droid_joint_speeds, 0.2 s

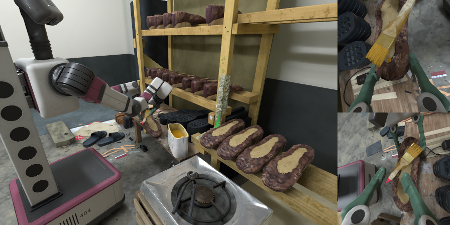R joints 49 0 67 49 -107 -29, 520 -27 116, -17 63 -76, 82 -34 -46, 38. L joints 51 3 46 40 -84 -95, 574 75 37, 6 -55 -83, -96 21 -21, 66. Torso joints 303. Camera -128 -866 558, 65 65 -40, 70 -71 -2

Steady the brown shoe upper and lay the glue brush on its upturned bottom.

[-0.11, 0.26, 0.42, 0.30, -0.29, 0.19, 0.41, 0.01, 0.01, -0.03, 0.01, 0.00, -0.01, 0.02, 0.000]
